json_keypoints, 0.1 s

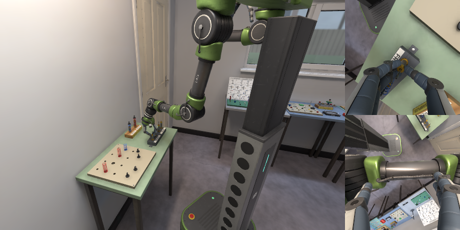R 250 -232 1642, 0 0 -100, 100 0 0, 126, tips 0 -75 146, 12 74 147, -12 74 147. L 498 259 903, -8 -18 -98, 40 89 -20, 3, tips 0 11 145, 12 -11 147, -12 -8 145. Base. Camera -365 775 1537, 70 -57 -43, -63 -78 2
{"right": {"points": [249.8, -231.7, 1762.0, 176.5, -231.7, 1642.1, 322.6, -231.7, 1641.8], "thumb": [0.0, -74.8, 145.6], "index": [11.5, 73.6, 146.7], "middle": [-11.5, 73.6, 146.7]}, "left": {"points": [508.1, 281.4, 1020.4, 502.8, 269.9, 900.5, 493.3, 249.0, 905.2], "thumb": [0.0, 11.0, 144.7], "index": [11.5, -11.1, 147.1], "middle": [-11.5, -8.0, 145.4]}, "base": [0.0, 0.0, 0.000]}

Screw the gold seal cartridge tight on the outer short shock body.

{"right": {"points": [249.7, -231.8, 1761.9, 176.5, -231.7, 1642.0, 322.6, -231.8, 1641.8]}, "left": {"points": [519.5, 270.5, 1020.8, 507.8, 263.8, 901.2, 490.9, 253.9, 905.1], "thumb": [0.0, 3.0, 141.5], "index": [11.5, -3.0, 144.1], "middle": [-11.5, -3.8, 143.6]}, "base": [0.0, -0.1, 0.000]}
